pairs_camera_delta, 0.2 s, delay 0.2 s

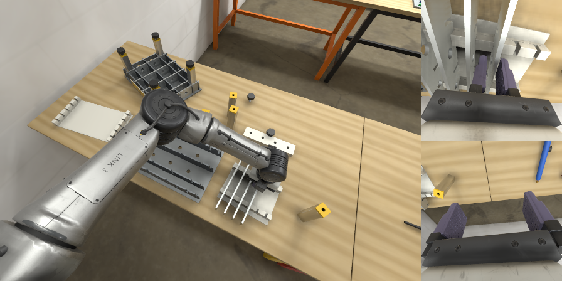R 539 150 369, 0 50 87, 92 34 -19, 94. L 177 156 663, 0 50 87, 87 43 -25, 18. Base. Head 23 60. Camera 705, 0 -50 -87

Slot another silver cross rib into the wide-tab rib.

R: position x=+0 y=+0 z=+0 | L: position x=+0 y=+2 z=+3 rotation rx=+0.0 ry=+0.1 rz=+0.0 grip=-18 | base forward=+0 left=+0 turn_left=+0.0
